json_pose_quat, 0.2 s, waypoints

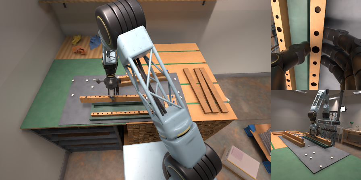R 591 300 119, -27 4 -96, 96 -7 -27, 16, tips 0 -20 174, 30 19 179, 0 19 179, -30 19 178. Camera 14 195 939, 60 -7 -80, -11 -99 0
{"arm": {"position": [0.591, 0.300, 0.119], "rotation": [0.108, -0.726, -0.674, 0.085], "gripper": 0.016, "thumb": [0.000, -0.020, 0.174], "index": [0.030, 0.019, 0.179], "middle": [0.000, 0.019, 0.179], "ring": [-0.030, 0.019, 0.178]}}

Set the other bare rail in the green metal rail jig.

{"arm": {"position": [0.577, 0.253, 0.121], "rotation": [0.120, -0.721, -0.676, 0.097], "gripper": 0.002, "thumb": [0.000, 0.006, 0.162], "index": [0.030, 0.000, 0.171], "middle": [0.000, 0.000, 0.171], "ring": [-0.030, 0.001, 0.171]}}
